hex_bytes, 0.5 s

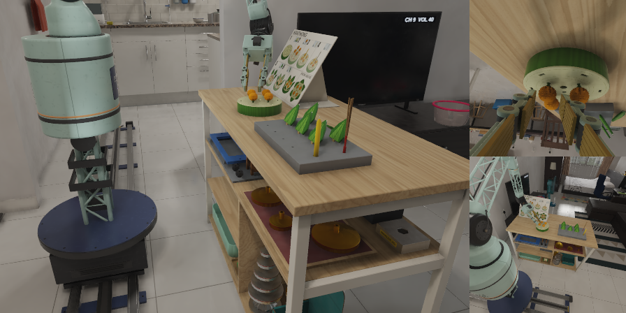R 70 289 1364, -14 57 -81, 99 0 -17, 43. Camera 1119, 0 40 92, 100 0 0

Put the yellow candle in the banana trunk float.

4AC91E94A905AF76BCC1D
